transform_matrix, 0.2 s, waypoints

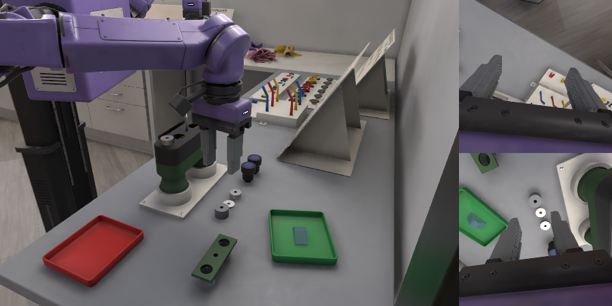R 482 -377 976, 0 0 -100, -88 48 0, 45. L 345 98 1114, 0 0 -100, 0 100 0, 94. Base. Camera 546 -909 1269, -8 89 -46, 99 10 2
right matrix: -0.480 -0.877 0.004 0.482 -0.877 0.480 0.003 -0.377 -0.004 -0.002 -1.000 0.976; gripper: 0.045
left matrix: -1.000 0.000 -0.001 0.345 0.000 1.000 0.000 0.098 0.001 0.000 -1.000 1.114; gripper: 0.094
base: 0.000 0.000 0.000

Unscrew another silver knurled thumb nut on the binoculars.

right matrix: -0.871 -0.492 -0.003 0.469 -0.492 0.871 0.003 -0.373 0.001 0.005 -1.000 1.033
left matrix: -1.000 0.000 0.000 0.345 0.000 1.000 0.000 0.098 0.000 0.000 -1.000 1.113
base: 0.001 0.000 0.001
